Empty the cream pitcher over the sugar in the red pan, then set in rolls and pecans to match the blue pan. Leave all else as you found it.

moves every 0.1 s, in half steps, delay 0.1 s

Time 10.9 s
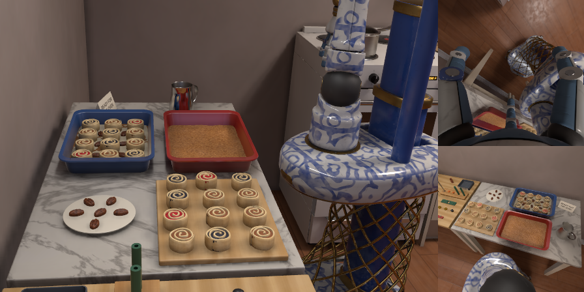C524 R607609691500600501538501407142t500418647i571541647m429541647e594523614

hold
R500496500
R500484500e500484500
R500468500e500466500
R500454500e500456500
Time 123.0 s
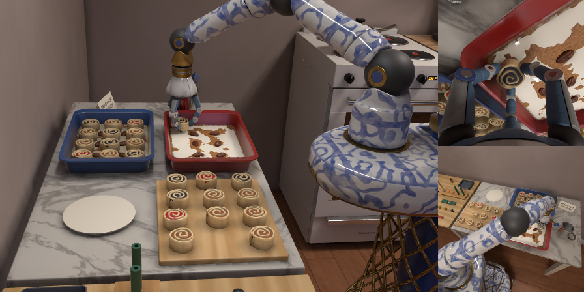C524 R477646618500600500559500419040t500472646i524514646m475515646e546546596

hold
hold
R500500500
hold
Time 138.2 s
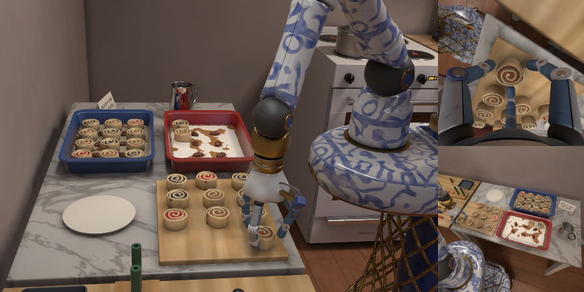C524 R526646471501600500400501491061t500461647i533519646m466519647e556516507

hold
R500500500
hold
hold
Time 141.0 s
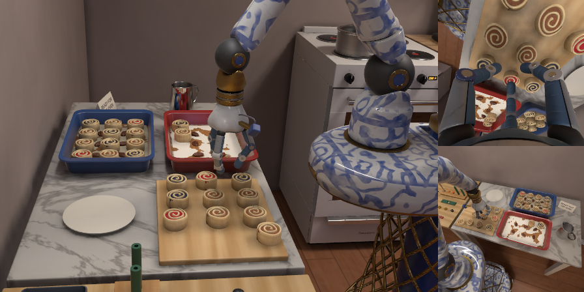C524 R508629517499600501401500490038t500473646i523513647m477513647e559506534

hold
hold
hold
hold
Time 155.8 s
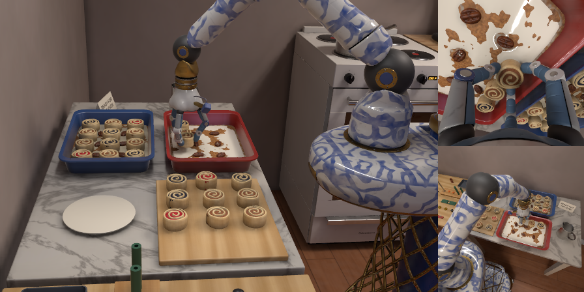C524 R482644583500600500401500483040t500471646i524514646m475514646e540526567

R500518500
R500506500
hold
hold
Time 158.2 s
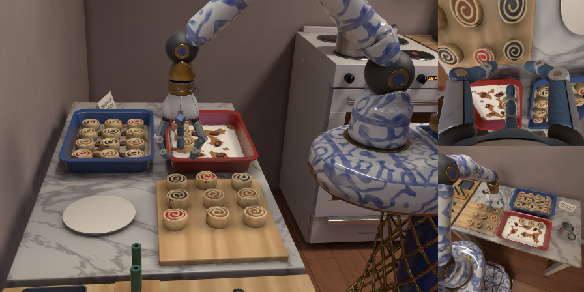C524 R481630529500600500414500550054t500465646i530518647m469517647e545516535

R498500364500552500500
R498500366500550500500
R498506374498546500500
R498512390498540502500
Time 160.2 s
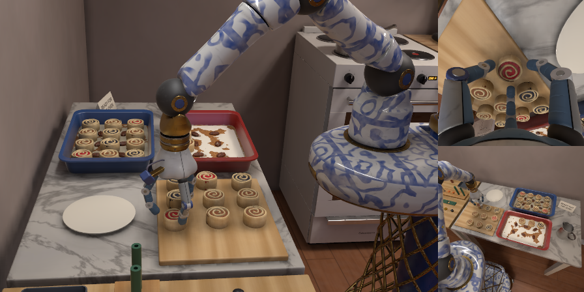C524 R481644487500600500454500589061t500461646i534520647m466519647e541530507

R500518500
R500504500
hold
hold
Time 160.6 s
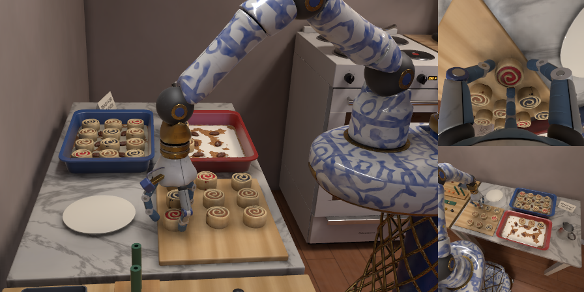C524 R481647487500600500454500589062t500461646i534520647m466519647e540532506

hold
Ri499499500m501500500
Rt500506500i494496500m506497500
Rt500511500i489494500m510494500
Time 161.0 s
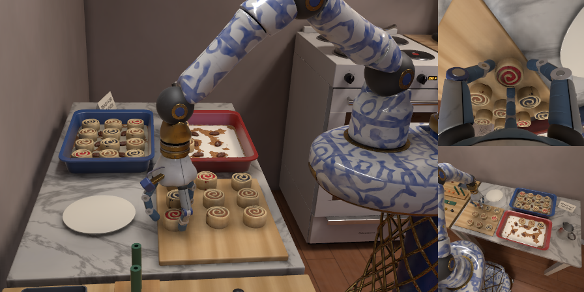C524 R481647487500600500454500589061t500461646i533519647m467519647e540532507

Rt500505500i496498499m504498500
Rt500502500i497498499m503498499
Rt500502500i497498499m503498499
hold
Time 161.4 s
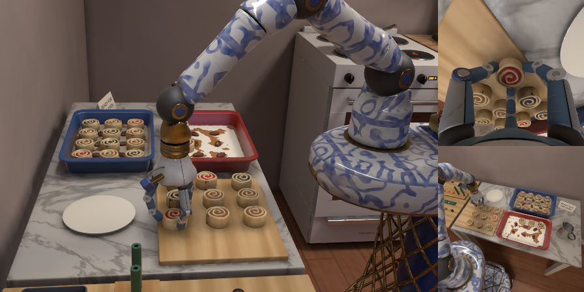C524 R481647487500600500454500589047t500468647i527516646m473515646e540532507

R500494500
R500486500500500502500
R500466500i498498500m502499500
R500442500
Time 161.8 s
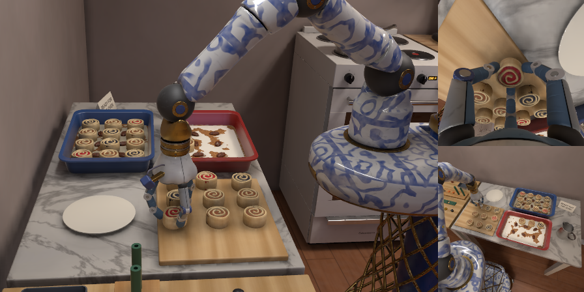C524 R481645487499600500454500589043t500469647i525515646m475514646e540531507

R502430524502510500500t500502499
R504432564502526500500i497499499
R506450598500538498500m502499499
R504474620500542498500
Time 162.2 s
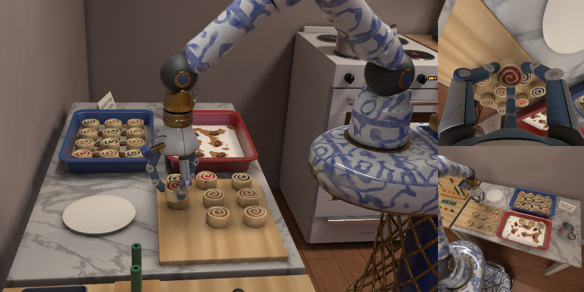C524 R481631496499600500465499594042t500470646i525514647m475514646e546523510

R504492628500544500500e504476556
R506496630500546500500
R508498630500546500500
R506498628502546500500
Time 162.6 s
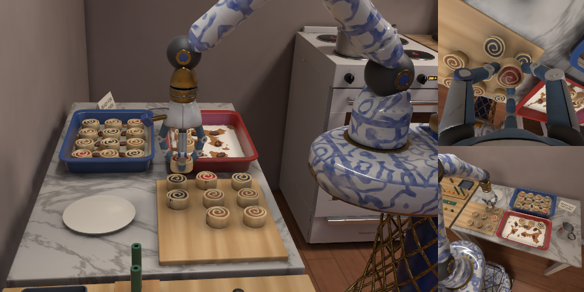C524 R482629523499600500497500600041t500470646i524514646m476514646e547517522

R506500628502546500500
R506500628500546500500
R504502620500542500500
R504506606500536498500
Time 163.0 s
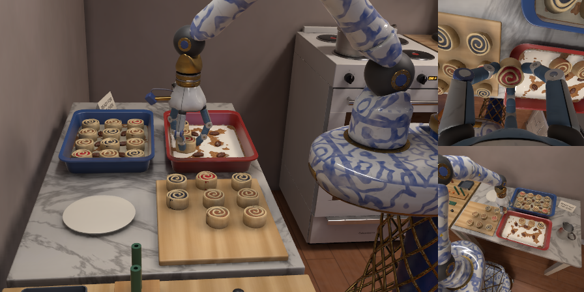C524 R484629550499600500531501595041t500470646i524514646m476514646e546516532

R504514578502526500500
R502524546502518500500
R502520522502510500500
hold
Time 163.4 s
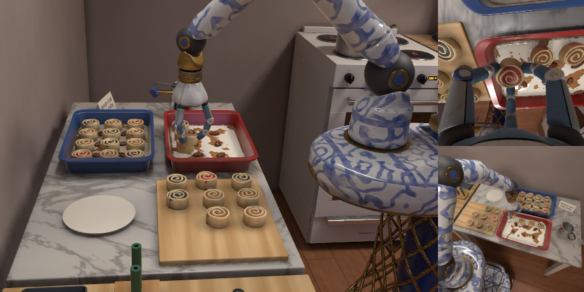C524 R485633565500600500547500588041t500470646i524514646m476514646e543518538

hold
R500500498
hold
hold
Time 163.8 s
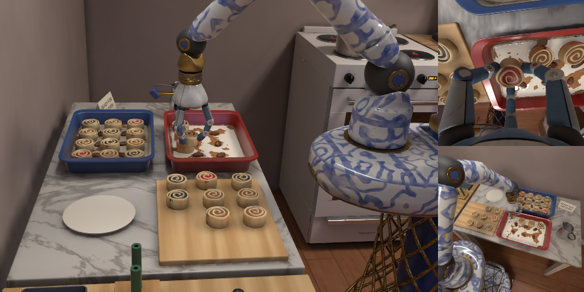C524 R485634565500600501548500588041t500470646i524514646m476514646e542519538

hold
hold
hold
hold
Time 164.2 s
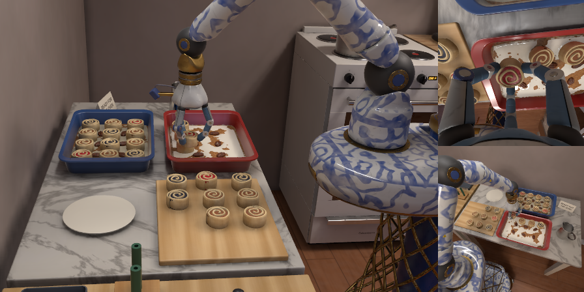C524 R485634565500600501548500588041t500470646i524514646m476514646e542519538

hold
hold
hold
hold
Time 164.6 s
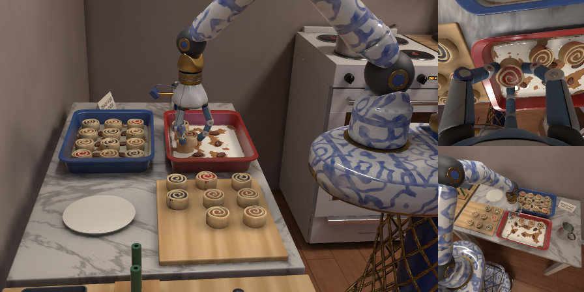C524 R485634565500600501548500588041t500470646i524514646m476514646e542519538

hold
R498502500
R492518496498500500500
R486536494
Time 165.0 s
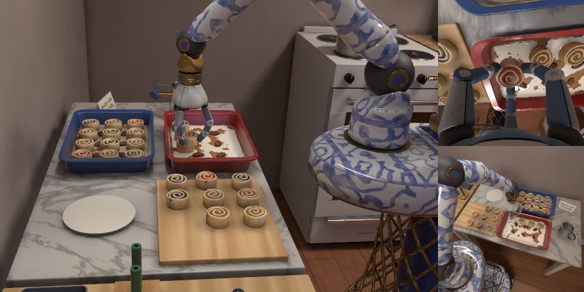C524 R484634565500600501548500588041t500470646i524514646m476514646e542519538

R488546496
R496546498
R500542498
R500534500
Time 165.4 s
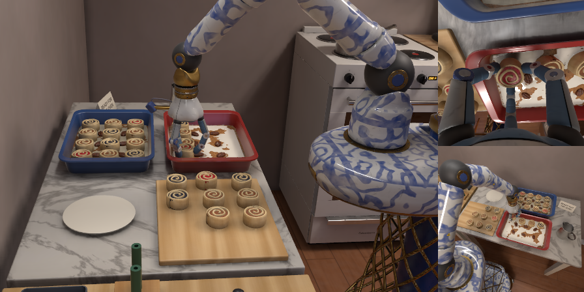C524 R482644564500600500548500588041t500470646i524514646m476514646e537525539

R500518500
R500506500
hold
hold
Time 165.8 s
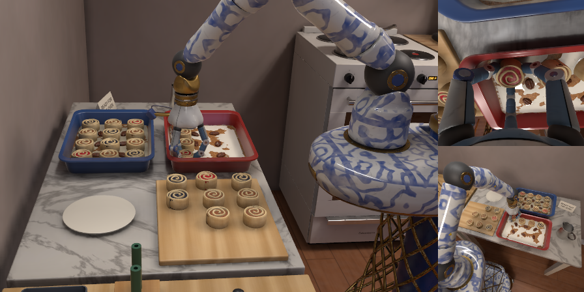C524 R482648564500600500548500588041t500470646i524514646m476514646e535527539

hold
hold
Ri499499500m501500500
Rt500498500i502501500m498502500
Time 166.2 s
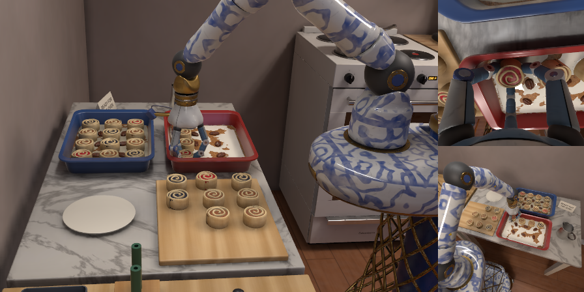C524 R482648564500600500548500588041t500470646i524514646m476514646e535527539

Rt500496500i505503500m495503500
Rt500495500i506503500m495503500
Ri505502500m496503500
hold
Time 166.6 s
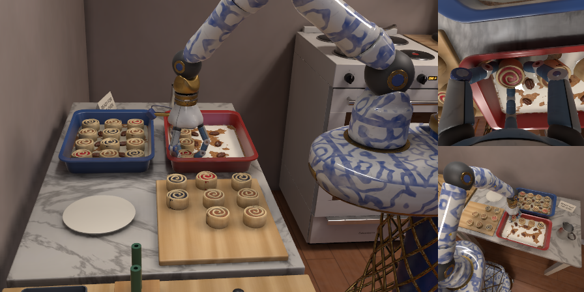C524 R482648564500600500548500588050t500467646i529517646m471517646e535527539

R500478500t500497500i501500500m499501500
R500448498t500497501
R502426484500488500500t500499500
R500422460500472498500t500501500
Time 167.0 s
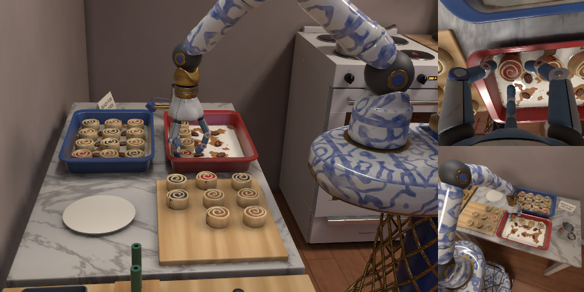C524 R482640564499600500547500588055t500464647i531517646m470518646e537524539

R498440426500456498500
R496466398500442500500
R498486382500432500500
R498496378500430500500
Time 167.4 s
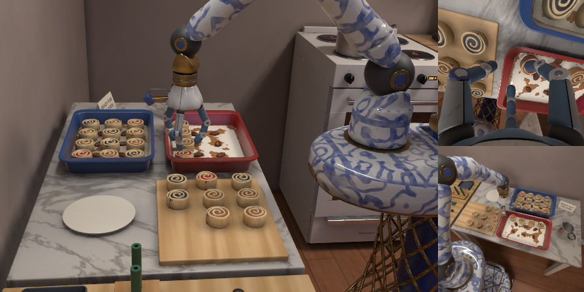C524 R482630546499600500513500599054t500465646i531517646m470518646e544517533

R498500380500430498500
R496500380498430498500
R498504386498434500500
R498510396498440500500
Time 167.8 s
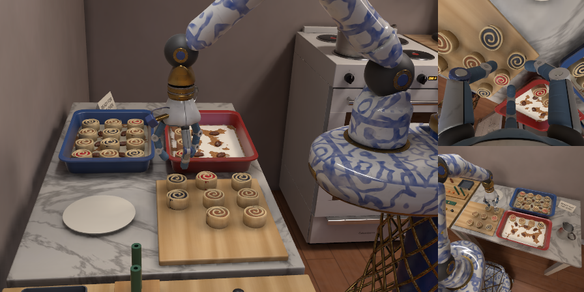C524 R481629520500600500462500592054t500465646i531517646m470518646e546517525

R500518422500454500500
R500526454500472500500
R500520480498486500500
R500510494
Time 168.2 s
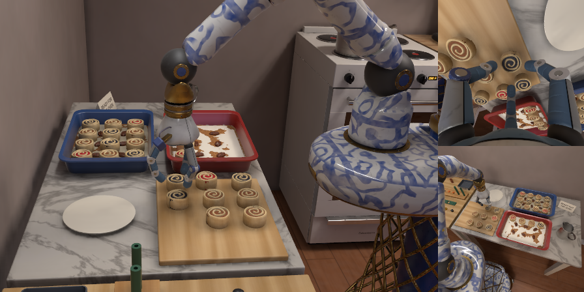C524 R481634506500600501437500577054t500465646i531517646m470518646e544521519

hold
hold
hold
hold
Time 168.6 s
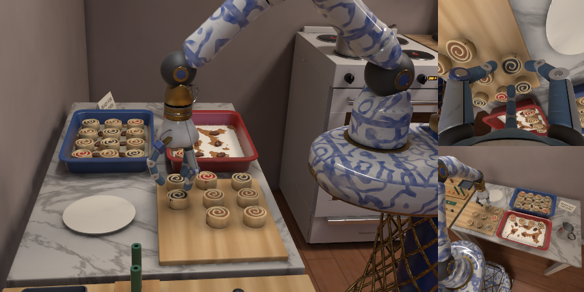C524 R481634506500600500436501577054t500465646i531517646m470518646e543521519

R500518504500502502500t500497500i503502500m497501500
R500536508t500496500
R500544506
R500544502m498501500
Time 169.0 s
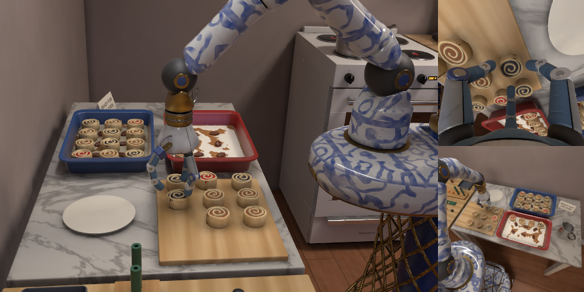C524 R481639507500600500437500577060t500462646i533519646m467519646e542523519

R500538500
R500530500
R500516500
hold
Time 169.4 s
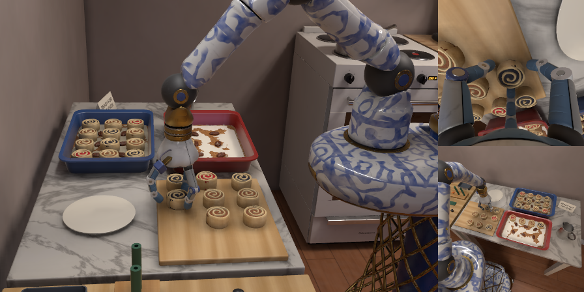C524 R481647507500600500437500577062t500461646i534519646m466519646e538527518

hold
hold
hold
Rt500503500i497498500m503499500
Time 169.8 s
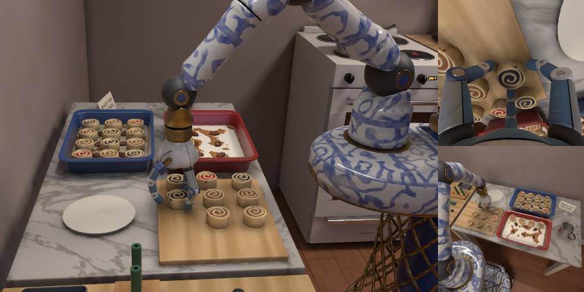C524 R481647507500600500437500577062t500461646i534519646m466519646e538527518

Rt500509500i492495500m508496500
Rt500511500i490494500m510494500
Rt500501500i498499500m502499500
Rt500501500i497499500m502498500
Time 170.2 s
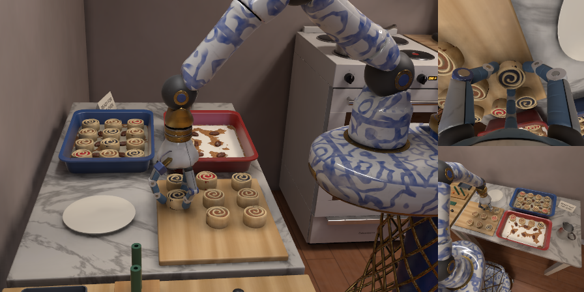C524 R481647507500600500437500577045t500469646i526515647m473516646e538527518

Rt500502499i497499499m502498499
R500496500
R500488500502500500500
R500474502m502499500
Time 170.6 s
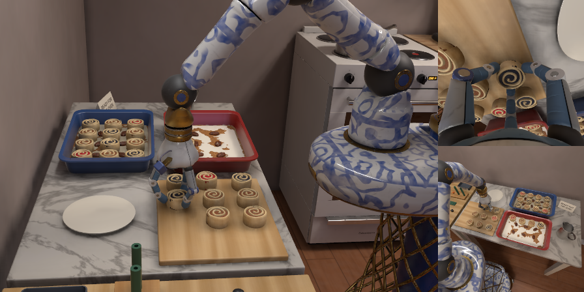C524 R481647507500600500437500577044t500470646i525515646m473515646e538527518

R500450502t500501500
R508430514500500498500
R528428550
R548442588
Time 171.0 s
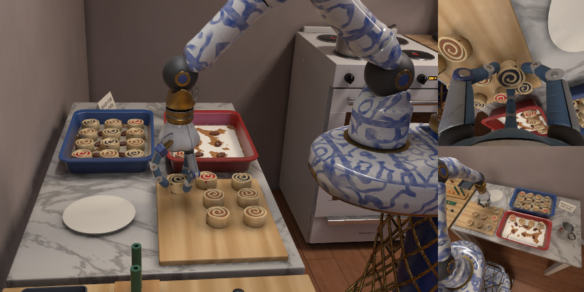C524 R482635509500600500436500577043t500470646i525515646m474515646e543522519

R560468610
R566488618
R566498622
R566500622
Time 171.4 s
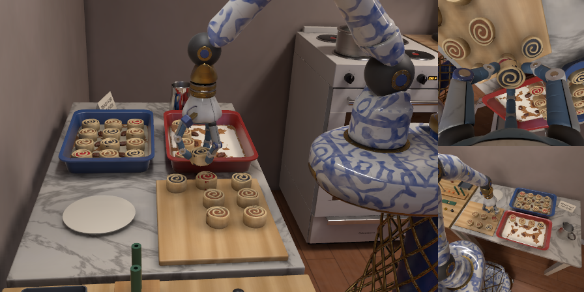C524 R495629532500600500436500577043t500470646i525515646m474515646e552511531

R568500622
R566500618
R560504608
R548510590
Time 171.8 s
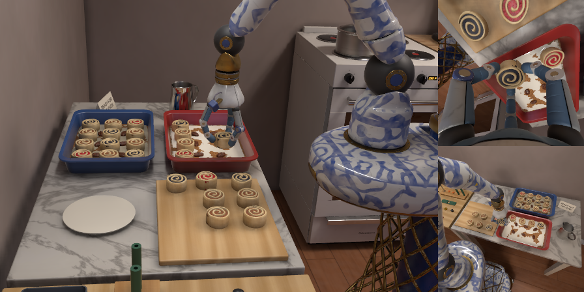C524 R509629558500600500436500577043t500470646i525515646m474515646e560505542

R532520560
R518524534
R508516514
R502504504500500500500
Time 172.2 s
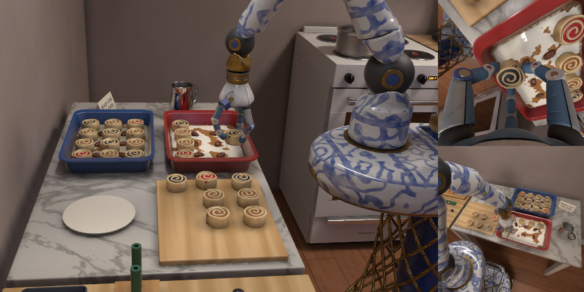C524 R515634569500600501437500577043t500470646i525515646m474515646e560506549

hold
hold
hold
hold
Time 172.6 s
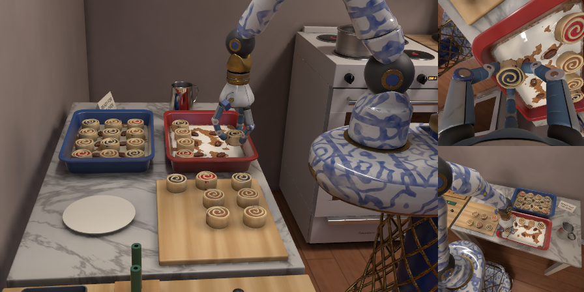C524 R515634569500600500436500577043t500470646i525515646m474515646e560506549

R504520500
R506542498
R504550500
R502548500
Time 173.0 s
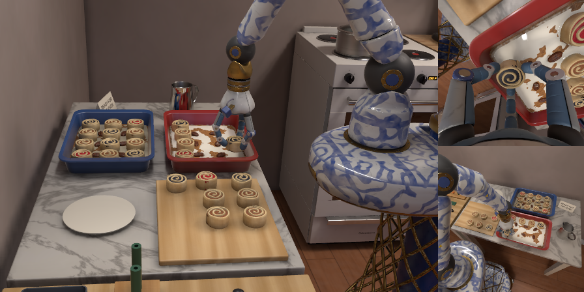C524 R516640569500600500436500577043t500470646i525515646m474515646e557508550

R500542500
R498534500
R500518500
hold
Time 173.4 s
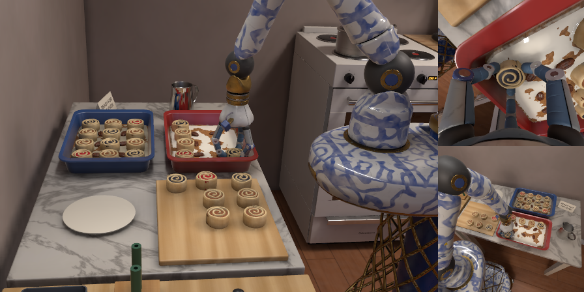C524 R516648569500600500436500577043t500470646i525515646m474515646e550513552

hold
hold
hold
hold
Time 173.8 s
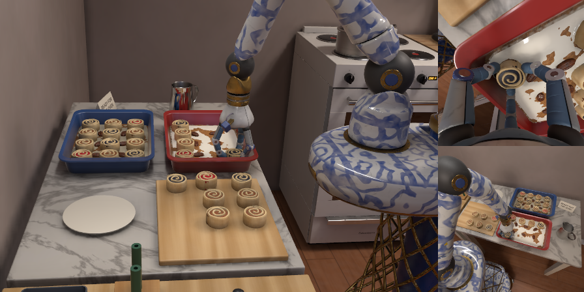C524 R516648569500600500436500577043t500470646i524515646m474515646e550513552

Ri499499500
Rt500499500i501500500m500500499
Rt500497500i504502500m498501500
Rt500496500i505503500m496502500
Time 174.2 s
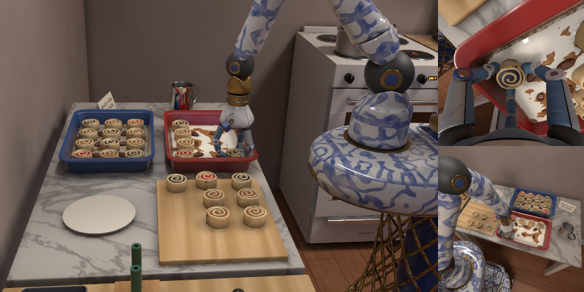C524 R516648569500600500436500577044t500469646i525515646m474515646e550513552

Rt500496501i505503501m496502501
hold
R500494500t500499500i501501500
R500468500
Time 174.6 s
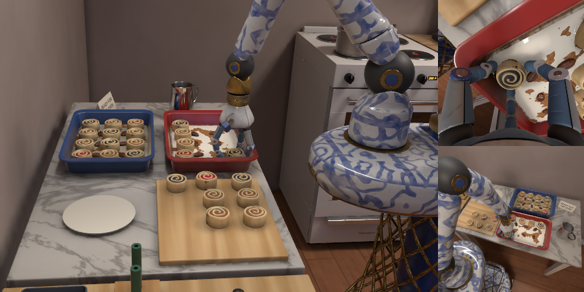C524 R516648569500600500436500577054t500465647i530518647m470517647e550513552

R500440496
R504422468500504500500
R506422434500510500500e566454458
R512448402500516500500
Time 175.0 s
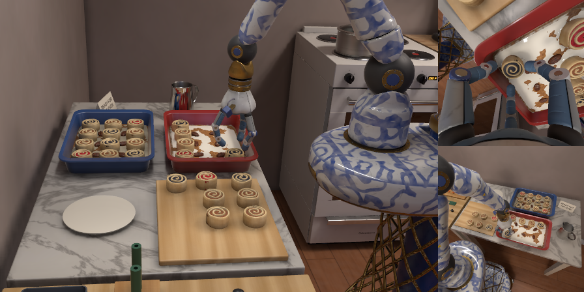C524 R517635565500600500438499579054t500465646i530518646m470517647e558507548

R514476384500518500500
R514494374500520498500
R514498370498520498500
R514500370498520500500
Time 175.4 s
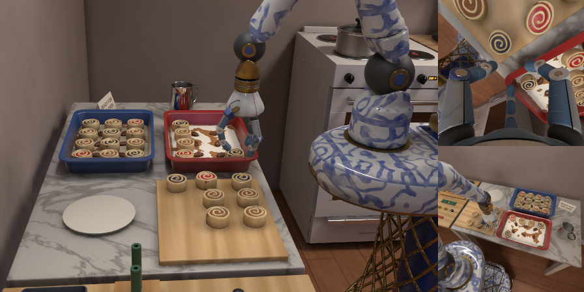C524 R519630540500600501449499586054t500465646i530518646m470517647e567501537

R514500370498520500500
R514500370498520500500
R514500374498520500500
R514504384498518500500
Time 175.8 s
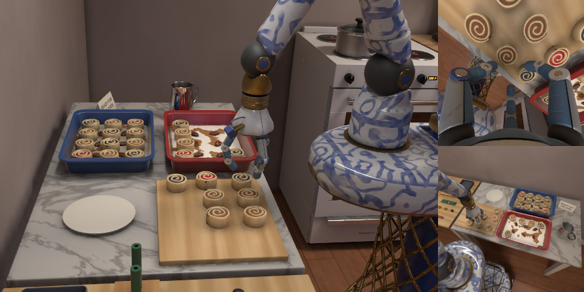C524 R522630512500600501462499593054t500465646i530518646m470517647e569502526

R510510396498516500500
R506520428498512500500
R504528458498508500500
R502520484
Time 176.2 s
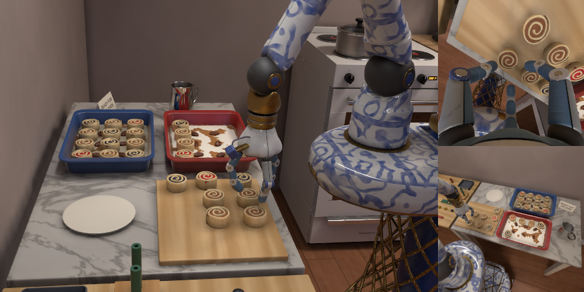C524 R524633493500600500472500596054t500465646i530518646m470517647e569505515

hold
hold
hold
hold
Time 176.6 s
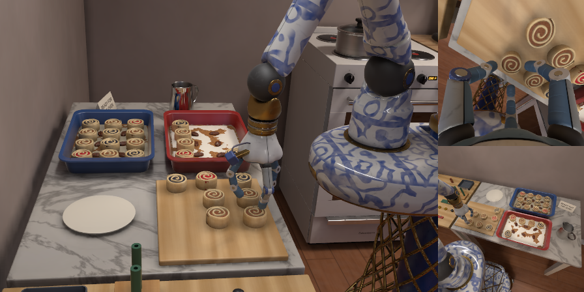C524 R524635492500600500473500596054t500465646i530518646m470517647e567506513

hold
R500518500t500496500i504502500m497502499
R500536500
R500544502m497502500
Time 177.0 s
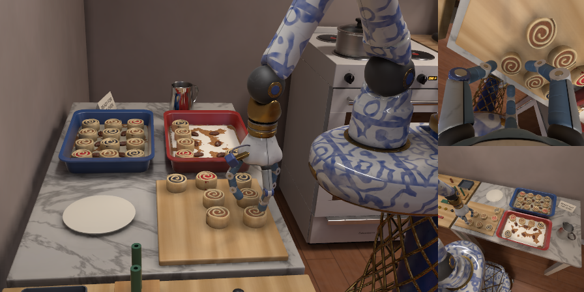C524 R524637492500600500473500596057t500463646i532519646m468518647e566507513

R500542502500500502500
R500536502
R500530502
R500516502
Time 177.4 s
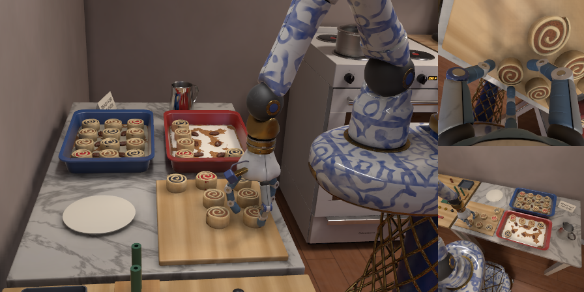C524 R524646492500600500473500596062t500461646i534520646m466520647e561512509

R500504500500500500500
hold
R500500500
hold
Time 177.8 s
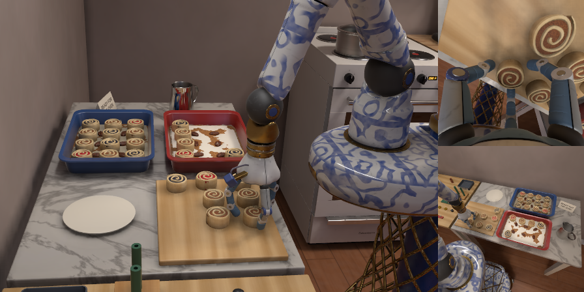C524 R524647492500600500473500596062t500461646i534520646m466520647e559513508

hold
Rt500504500i496498500m504498500
Rt500510500i492495500m509495500
Rt500511500i490494500m510494500
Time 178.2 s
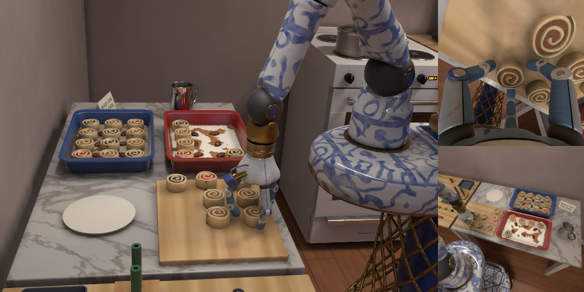C524 R524647492500600500473500596058t500463646i532519646m468519647e559513508

Rt500502499i498498499m503498499
Rt500502499i497498499m503498499
Rt500502500m503498499
R500496500i497498500
